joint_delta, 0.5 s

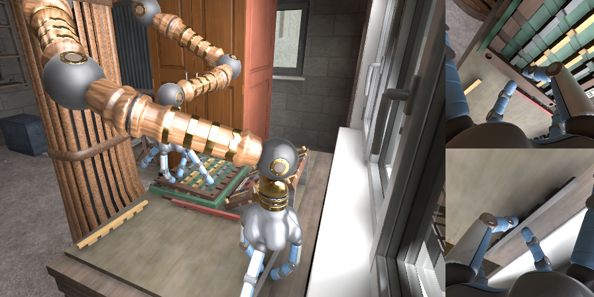R joints 44 65 -95 56 71 -73 27, 787 -423 38, 0 0 -100, 98 -18 0, 16, tips 0 -18 179, 146 0 158, 0 18 179, -146 0 158. L joints 7 60 -104 106 57 -85 8, 410 -163 87, 0 -2 -100, 10 99 -2, 26, tips 0 23 178, 143 0 160, 0 -23 178, -138 0 165. Torso joints 458. Base. Camera 845 -893 531, -31 87 -38, 94 33 -1

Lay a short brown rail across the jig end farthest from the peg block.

R499500500498500501499501t500501500i499500501m500500500r500500500 L516483469552472487544502t500500500i503500498m500500500r492500494 B500500500
